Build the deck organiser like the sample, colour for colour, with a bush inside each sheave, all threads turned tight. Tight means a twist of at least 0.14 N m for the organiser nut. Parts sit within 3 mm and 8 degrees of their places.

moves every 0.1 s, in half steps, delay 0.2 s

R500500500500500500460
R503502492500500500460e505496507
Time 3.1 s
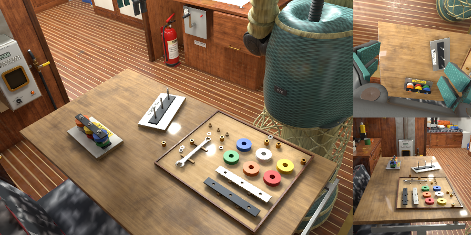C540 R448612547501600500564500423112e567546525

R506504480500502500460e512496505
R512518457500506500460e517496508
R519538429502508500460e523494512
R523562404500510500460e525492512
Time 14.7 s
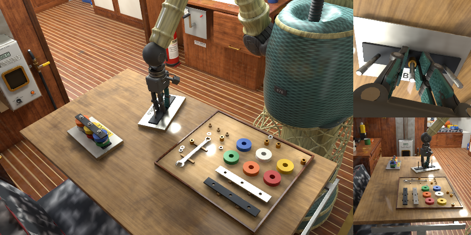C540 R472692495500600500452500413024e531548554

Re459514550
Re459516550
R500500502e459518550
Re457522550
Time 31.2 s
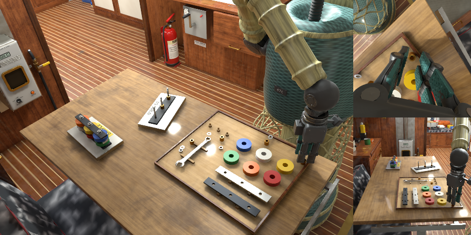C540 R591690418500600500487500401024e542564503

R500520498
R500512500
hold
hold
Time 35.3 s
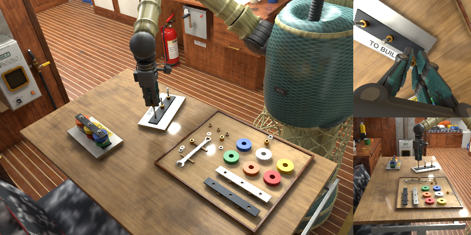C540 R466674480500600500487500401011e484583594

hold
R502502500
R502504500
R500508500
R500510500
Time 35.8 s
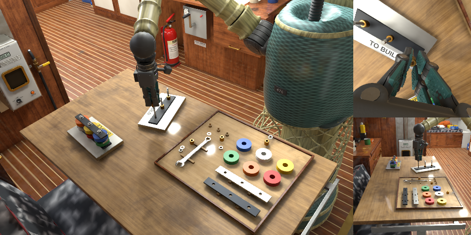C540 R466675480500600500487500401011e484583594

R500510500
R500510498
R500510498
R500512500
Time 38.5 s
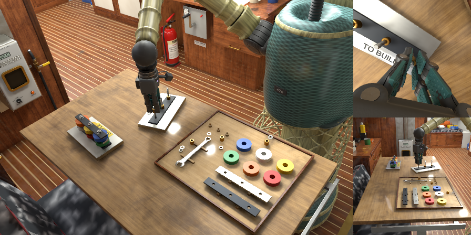C540 R466683480500600500487500401011e483584592

R502510500
R500510500
R500512500
R502512500
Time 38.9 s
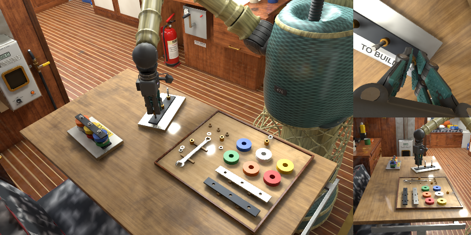C540 R466685480500600500487500401011e482585592

R502510498
R500510500
R500510500
R500510500
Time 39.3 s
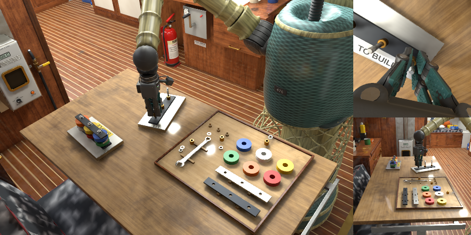C540 R466688480500600500487500401011e482585591

R500510500
R502508498
R502504498
R500502500
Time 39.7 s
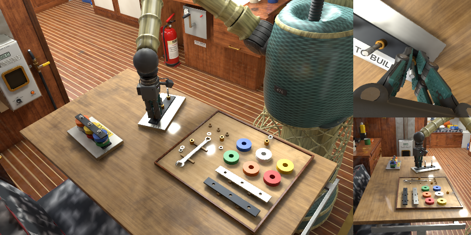C540 R466690480500600500487500401011e481585590

R500502500
hold
R500500500
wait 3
R500500500500500500540
R500500500500500500540
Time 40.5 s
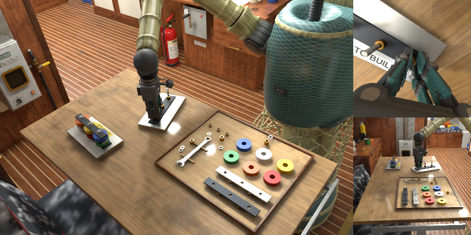C540 R466690480500600500487500401011e481585590

R500500498500500500540
R502500498500500500537
hold
R500498500
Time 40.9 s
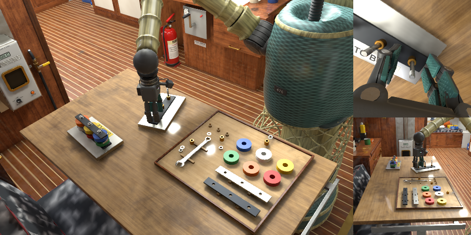C540 R466690480500600500487500401064e481585590

R500496500
R500484500
R502466500
R502442500e515484513
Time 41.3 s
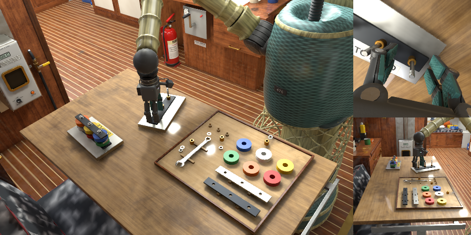C540 R466689480500600500487500401064e482585590

R502424498e517482516
R509436495500498500500e515484508
R521464488500494500500e511488495
R545486474502488500500e508488479
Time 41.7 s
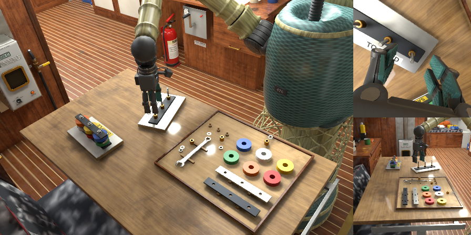C540 R467675480500600499488499401064e485581593

R568496460502480500500e507486465
R589498448500474500500e509482451
R604500442500470500500e510480443
R610500438500468500500e513480433
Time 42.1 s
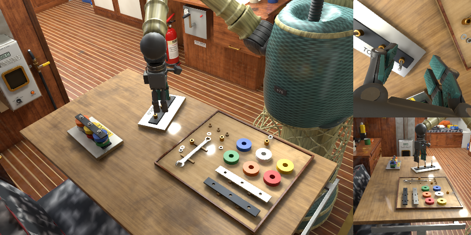C540 R480673472500600500502500400064e487578586

R613502437500466498500e513482429
R611500436500466498500e515484425
R612500439498466498500e517486423
R612502439498466498500e518490421
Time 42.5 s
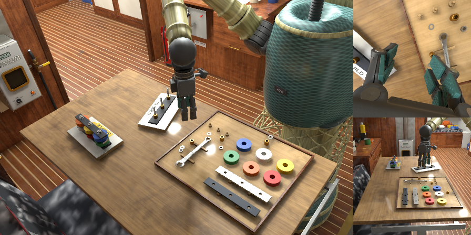C540 R504673459499600501526501404064e491573570

R613500437500466500500e522492416
R611500436500468500500e525494412
R613502437498468498500e527496412
R613514437498466498500e529502406
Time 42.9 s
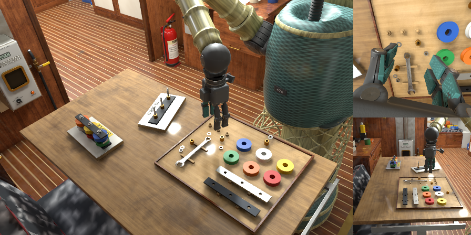C540 R528673445499600501549501413064e496571552

R610530438500468498500e530510398
R600552441500470498500e528518398
R585566450498474498500e523526404
R562558466498482498500e517524429
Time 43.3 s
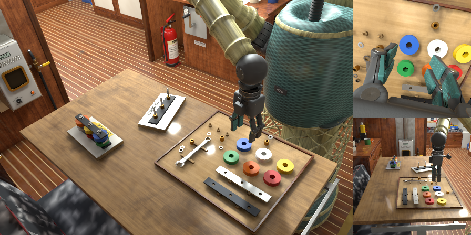C540 R552679432499600501569501427064e503572530

R536538479498488500500e510516455
R517518490e504508480
Re501504494
R500502500
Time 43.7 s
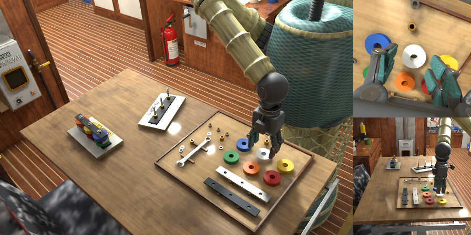C540 R561688427499600500576500435064e506576519

hold
hold
R500506500
R500512498
R500524498
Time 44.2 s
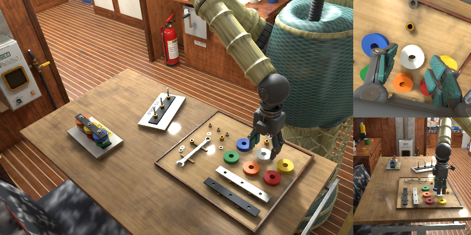C540 R561689427500600500576500434064e506576518

R500532500
R500530500
R500520500
hold
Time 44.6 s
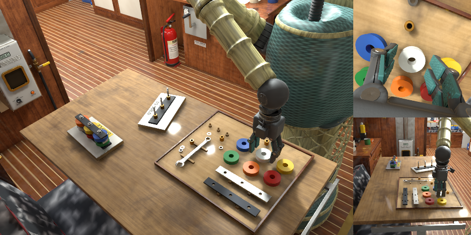C540 R561694427500600500576500435064e506577516

R502502500
hold
R500500500
R500500500500500500479
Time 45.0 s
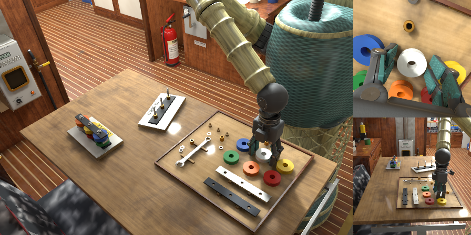C540 R561696427500600500576500434064e507578515

hold
hold
hold
R500498500
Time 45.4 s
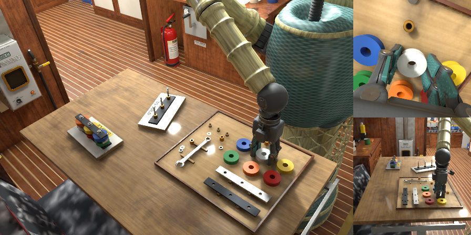C540 R561696427500600500576500434048e507578515

R500484500500500500493e493500507
R498464502500500500504e492494519
R485434509e488484541
R466412519500498500500e482478565
R440412534500494500500e468482583
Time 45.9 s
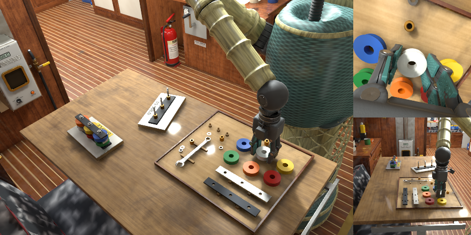C540 R560691427500600500576500434048e505576520

R419430546502494498500e455494594
R402458555502494498500e447508595
R392484560502492500500e443520595
R390498562502492502500e445526593
